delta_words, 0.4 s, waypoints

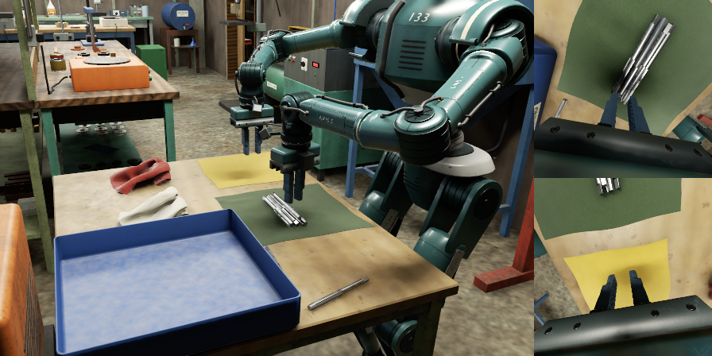R -35 427 1283, 1 100 1, -92 1 -40, 24. L 68 449 1018, -1 100 0, 78 1 63, 19. Base. Camera 518, 1 37 93, 100 -2 0

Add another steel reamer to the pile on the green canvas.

R right 0 L right 19 down 2 near 94 ccw 28 B500500500
